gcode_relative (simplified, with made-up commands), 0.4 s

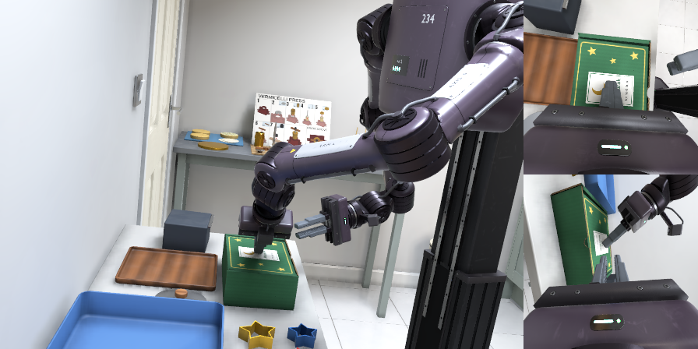R 254 -141 130, 97 8 -24, 25 -7 97, 13. L 360 -128 95, -15 -56 -82, -96 26 0, 0. Base. Camera 816 956 547, -37 -90 -23, -93 35 12

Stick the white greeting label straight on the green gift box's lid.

T1 G91 G1 X0.2 Y-0.4 Z-0.1
T2 G91 G1 X-2.3 Y0.2 Z9.8
